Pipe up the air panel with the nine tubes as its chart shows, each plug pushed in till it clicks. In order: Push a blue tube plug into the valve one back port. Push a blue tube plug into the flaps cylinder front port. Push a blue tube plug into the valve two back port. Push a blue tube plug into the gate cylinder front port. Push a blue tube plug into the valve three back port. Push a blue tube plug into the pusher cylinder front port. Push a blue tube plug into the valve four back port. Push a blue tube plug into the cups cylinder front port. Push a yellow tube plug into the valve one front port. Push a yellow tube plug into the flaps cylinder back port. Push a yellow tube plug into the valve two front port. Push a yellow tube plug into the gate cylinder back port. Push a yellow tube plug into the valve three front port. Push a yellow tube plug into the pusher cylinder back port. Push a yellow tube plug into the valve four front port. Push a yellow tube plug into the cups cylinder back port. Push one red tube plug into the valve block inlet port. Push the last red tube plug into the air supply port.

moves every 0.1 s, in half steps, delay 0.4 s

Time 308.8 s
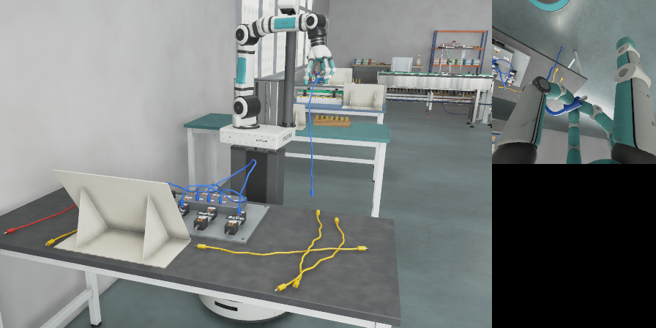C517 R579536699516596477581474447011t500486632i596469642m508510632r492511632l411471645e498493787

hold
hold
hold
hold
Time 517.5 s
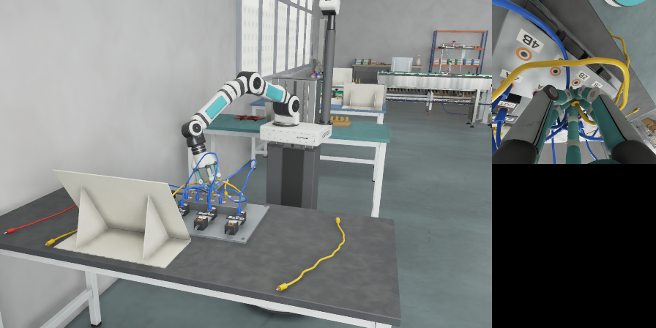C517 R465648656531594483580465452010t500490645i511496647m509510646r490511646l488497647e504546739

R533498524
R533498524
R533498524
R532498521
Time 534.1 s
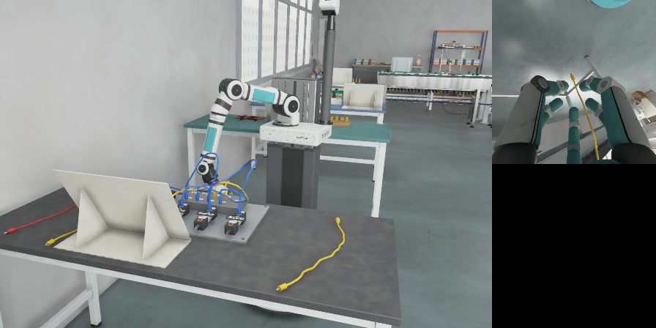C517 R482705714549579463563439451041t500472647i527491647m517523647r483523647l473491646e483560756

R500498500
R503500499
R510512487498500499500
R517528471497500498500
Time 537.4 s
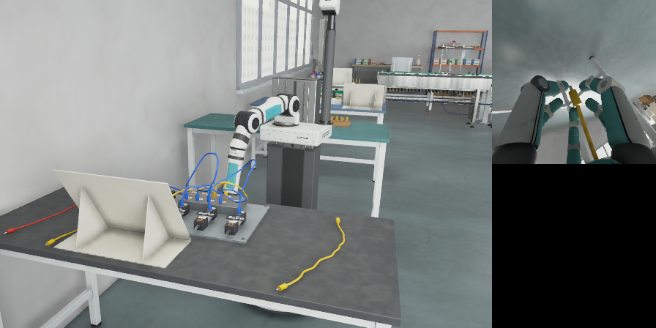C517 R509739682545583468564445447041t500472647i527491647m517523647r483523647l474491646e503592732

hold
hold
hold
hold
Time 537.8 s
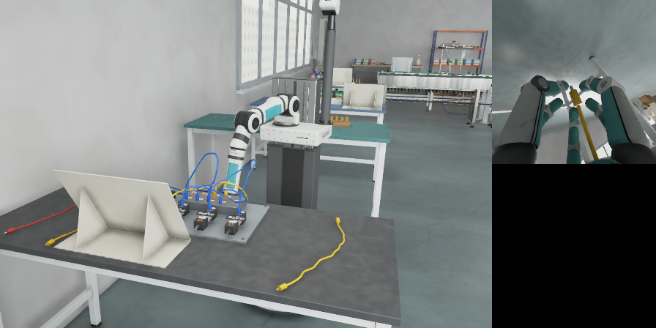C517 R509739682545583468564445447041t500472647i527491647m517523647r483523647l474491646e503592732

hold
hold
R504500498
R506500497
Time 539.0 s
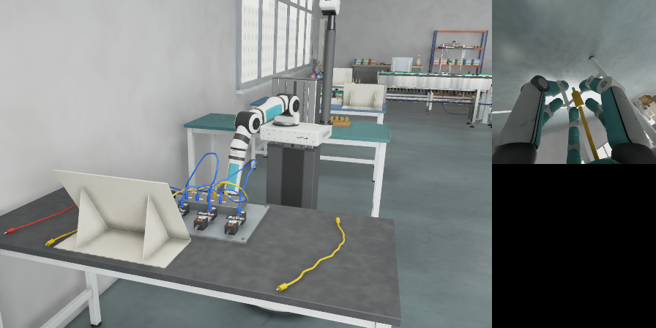C517 R510740681545583468564445447041t500472647i527491647m517523647r483523647l474491646e503593731

Rt500505500i495502500m497496500r503495500l506502500
Rt500505500i495502500m497495500r503495500l506502500
Rt500505500i495502500m497495500r503495500l506502500
Rt500506500i495502500m497495500r504495500l506502500
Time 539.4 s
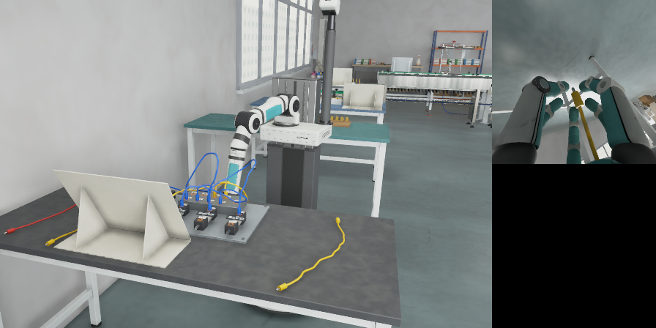C517 R510740681545583468564445447037t500474647i525492647m516522647r485521647l474492647e503593731

Rt500506500i494502500m496495500r504495500l506502500
Rt500506499i494502499m496495499r504495499l507502499
Rt500501499i494502499m499499499r501499499l507502499
Ri494502500l506502499
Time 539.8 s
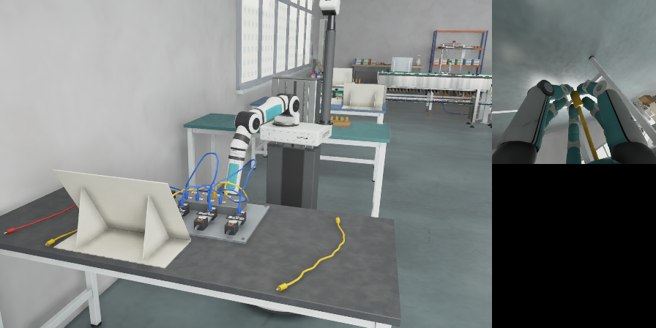C517 R510740681545583468564445447022t500481647i519494647m512516647r488515647l482494647e503593731

Rt500508496i491503495m493491494r507491494l509503494
Rt500517491i479506485m485480485r515480485l522507484
Rt500523485i469509473m479472475r521472474l532510473
Rt500523484i468510472m479472474r521472473l532511472
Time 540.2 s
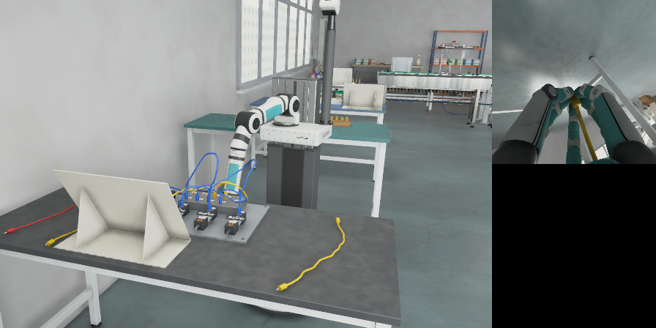C517 R510740681545583468564445447016t500485647i514496647m510513648r490513648l487496647e503593731

Ri469510473
Ri469509474
hold
Rr522473474
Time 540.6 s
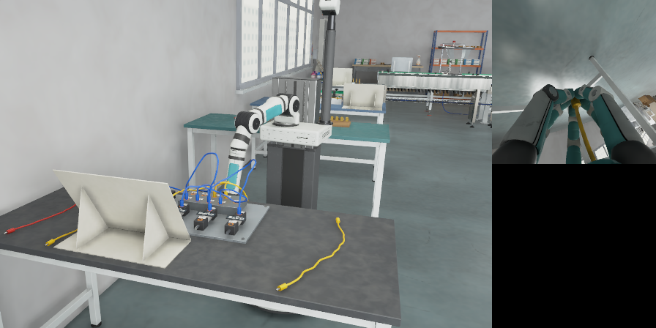C517 R510740681545583468564445447010t500489645i512497646m509511646r491510646l489496646e503593731

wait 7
R506474517
R511446537i470509475r522473472
R515422553
R520408565
R522394566502500501500
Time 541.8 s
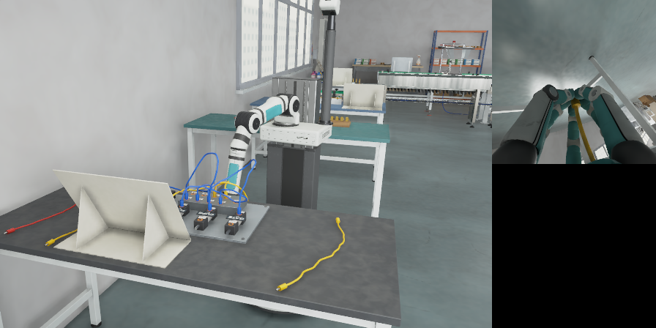C517 R510739682546583468564445447010t500489645i512497646m509511646r491510646l489496646e503590731

R519386562505504503500
R513378545509510505500
R507374527512514507500
R502372513514518508500
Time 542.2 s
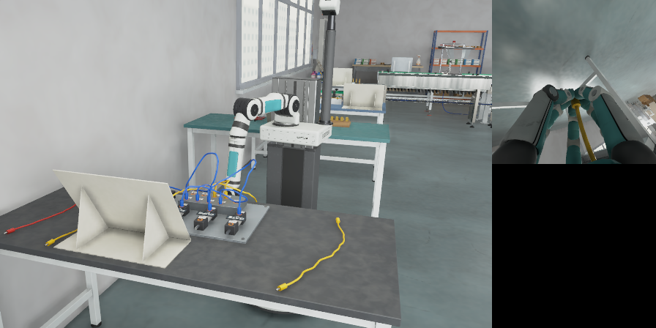C517 R513721694545583468564445447010t500489645i512497646m509511646r491510646l489496646e501567734

R498372503515520511500
R496374500514522513500i470508476m479474475r523474473l531510474
R496376500512522512500
R496382500512524512500
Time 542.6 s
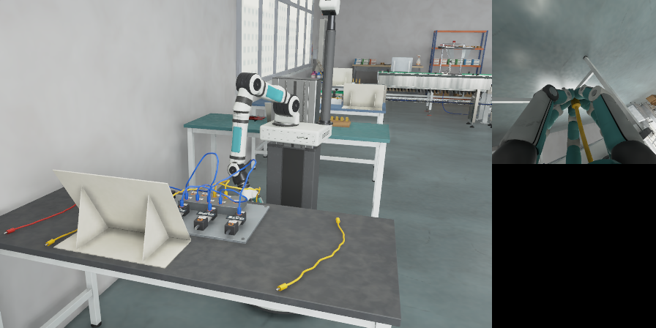C517 R516695702537588470562452438010t500489645i512497646m509511646r491510646l489496646e509537742

R495396497513528510500
R494408494512530507500
R494414494511532504500
R492422493512538503500
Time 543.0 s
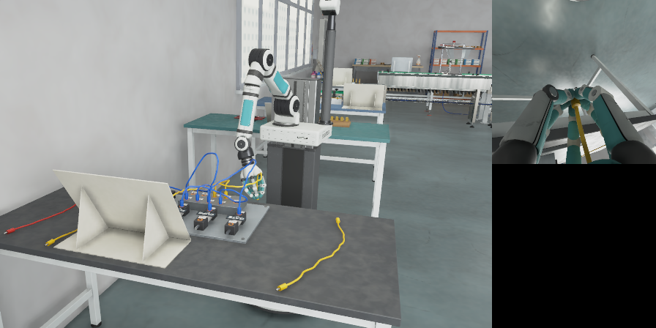C517 R514668702524593473554464424010t500489645i512497646m509511646r492510646l489496646e524514755

R492432490512548500500
R493438489512554500500
R493438489513554498500
R493442489511556497500t500523483i471509476m478474474r523473472
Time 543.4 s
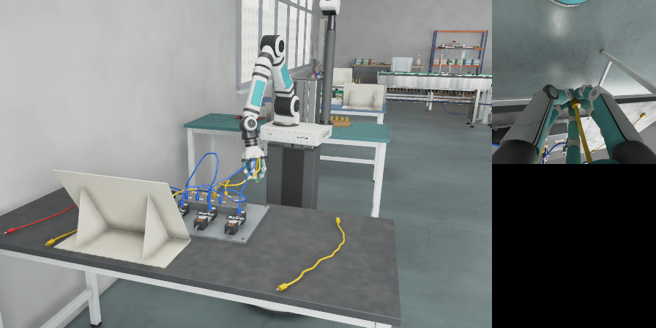C517 R513648701513596477535474410010t500489645i512497646m509511646r492510646l489496646e535503767

R493450489508558498500
R493454489507558500500
R493456489508558498500
R494456487507560500500
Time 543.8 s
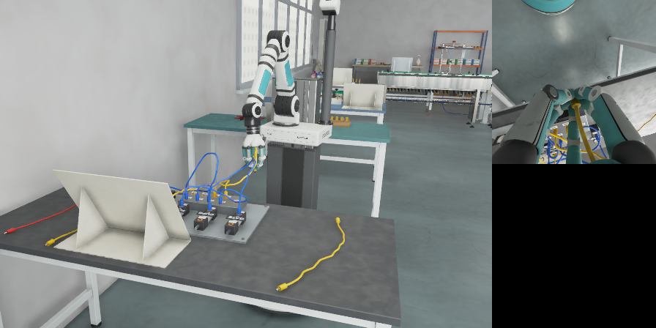C517 R511634699506598482497483402010t500489645i512497646m509511646r492510646l489496646e541499774

R491456488504560500500
R493456489504558500500
R493456489504558500500
R492452486503566502500i471508477
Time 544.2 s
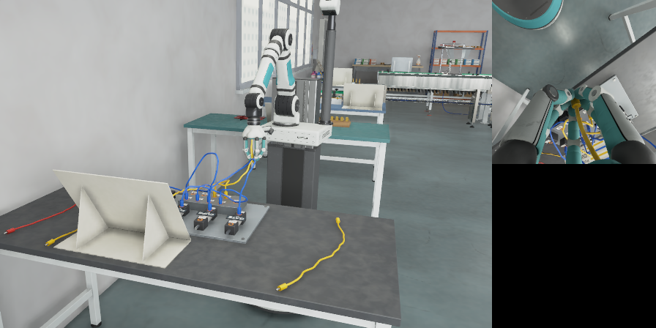C517 R510624696500599488455489412009t500489645i512497646m509511646r492510646l489496646e543498776

R490444485501576505500t500522485i469509474m480473474r521473473l531510473
R490440485500580507500
R492448486501568505500
R493462492500550504500
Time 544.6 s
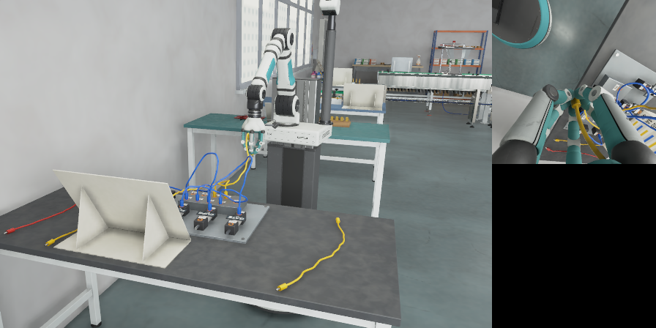C517 R508615693494600493420491440009t500489645i512497646m509511646r492510646l489496646e545498777

R495482497501526503500
R497492501499508502500
hold
hold
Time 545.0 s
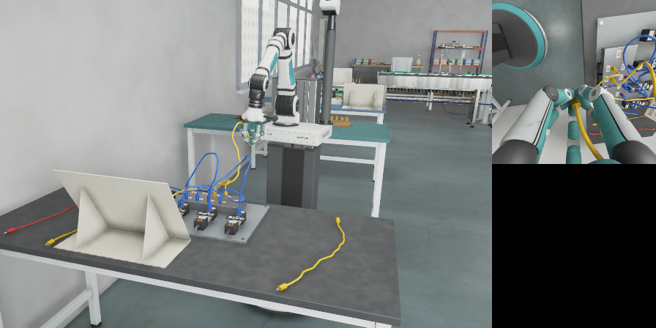C517 R506604690488599498402487485009t500489645i512497646m509511646r491510646l489496646e546497777

hold
hold
R498500503
R497500505
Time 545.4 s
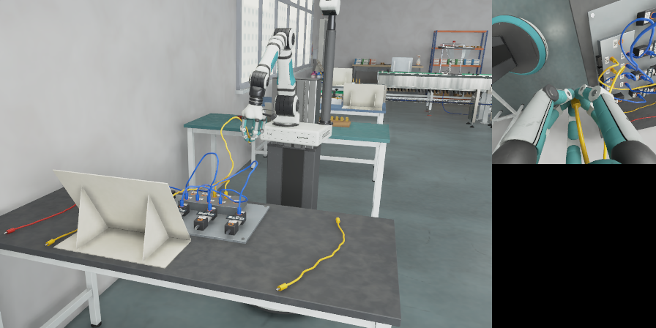C517 R505602689486599499401486497009t500489645i512497646m509511646r491510646l489496646e546497777

hold
hold
hold
hold
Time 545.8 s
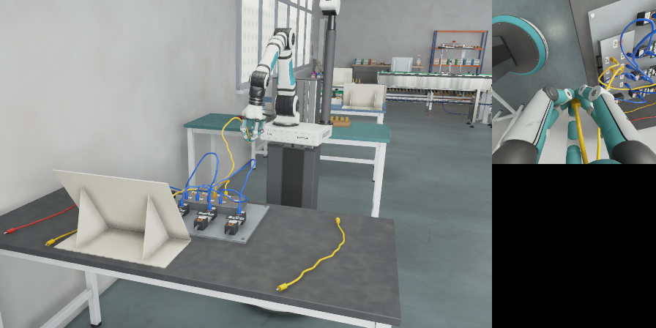C517 R505602689486599499401486497009t500489645i512497646m509511646r491510646l489496646e546497776

hold
B502500500
B507502500
B516505500
B525507500
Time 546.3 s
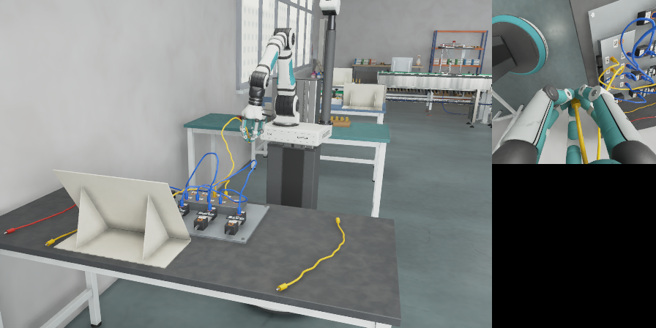C517 R505602689486599499401486497009t500489645i512497646m509511646r491510646l489496646e546497777

B533509501
B540511501
B545512501
B548513501
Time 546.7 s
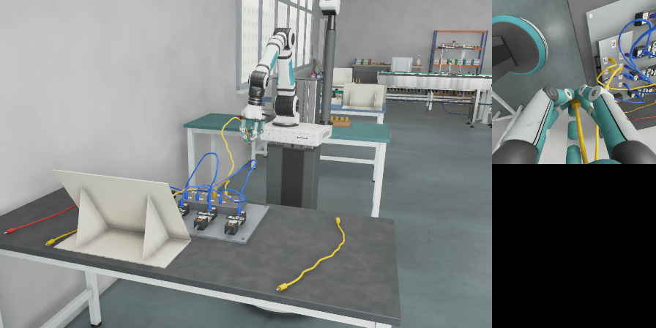C517 R505602686486599499401486497009t500489645i512497646m509511646r491510646l489496646e545497773

B550514500
B551514500
B549513501
B546512501
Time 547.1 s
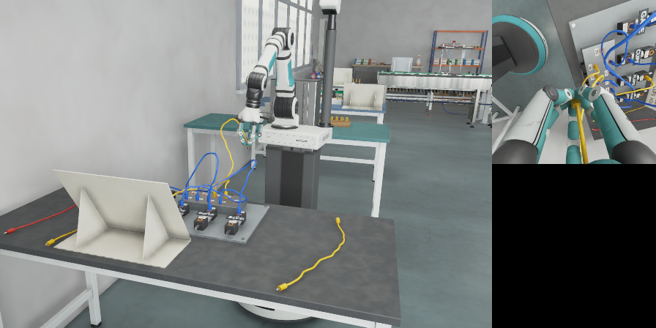C517 R501602666486599499401486496009t500489645i512497646m509511646r491510646l489496646e541497750

B541511501
B535510500
B527508500
B519505500
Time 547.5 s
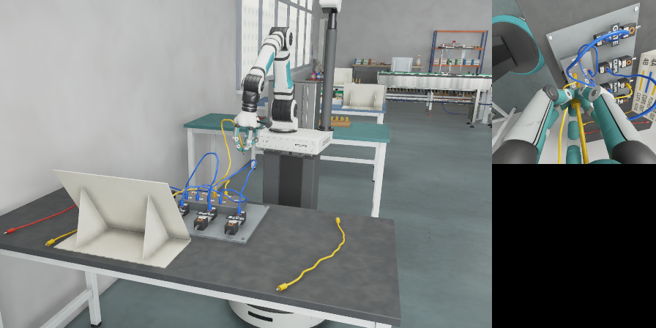C517 R497602643486599499401486496009t500489645i512497646m509511646r491510646l489496646e537497728

B510502500
hold
hold
hold
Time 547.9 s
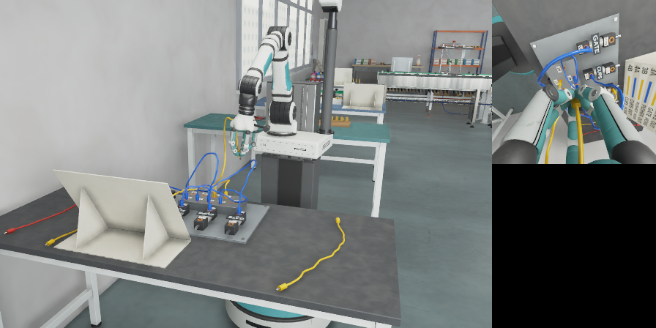C517 R495602628486599499401486496009t500489645i512497646m509511646r491510646l489496646e535497716

hold
hold
hold
hold
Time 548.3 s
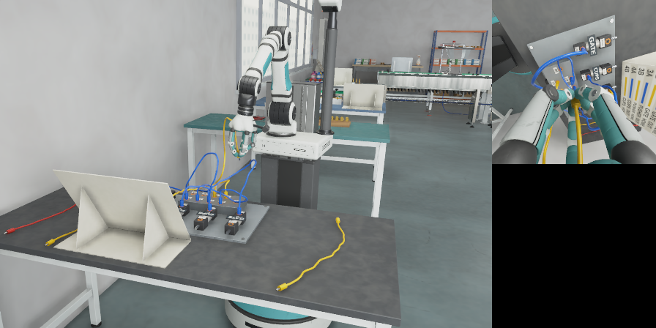C517 R494602628486599499401486496009t500489645i512497646m509511646r491510646l489496646e535497715

R496506472502510504500
R489514436505522507500
R485520403505532512500
R485524387504538514500
